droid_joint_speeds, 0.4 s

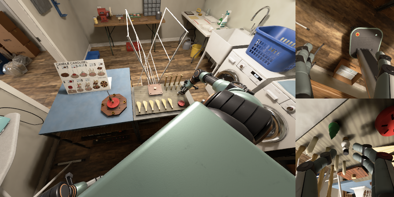R joints -8 61 58 90 -59 -160, 382 -649 887, 30 17 -94, -50 87 0, 33, tips 0 -25 146, 12 24 147, -12 24 147. L joints -35 5 138 2 -102 92, 225 255 924, 1 4 -100, -3 -100 -4, 126, tips 0 75 145, 12 -74 147, -12 -74 147. Torso joints 846. Base. Camera 108 -46 1597, 45 -35 -82, -61 -79 0

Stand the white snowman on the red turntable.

[0.30, -0.26, -0.30, -0.27, -0.05, -0.18, 0.73, 0.000, 0.000, 0.000, 0.000, 0.000, 0.000, 0.000, 0.000, 0.000, 0.00, 0.00, 0.00, 0.00, 0.00, 0.00, 0.00, 0.000, 0.000, 0.000, 0.000, 0.000, 0.000, 0.000, 0.000, 0.000, 0.000, 0.000, 0.000, 0.000]
